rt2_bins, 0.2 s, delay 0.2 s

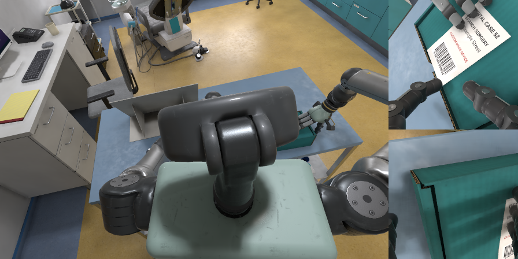R 533 -361 64, -6 40 -91, -13 90 41, 126, tips 0 -76 145, 23 74 147, 0 73 147, -23 73 147. L 576 -196 104, 21 -72 -66, -74 32 -59, 23, tips 0 20 144, 23 -103 129, 0 -20 147, -23 -103 129. Base. Camera -81 14 893, 61 13 -78, 5 -99 -13

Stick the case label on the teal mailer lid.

0 120 127 128 128 128 128 19 128 128 128 128 128 128 128 128 128 128 128 128 128 128 128 128 128 128 160 128 127 128 128 128 128 128 128 128 128 128 128 128 128 128
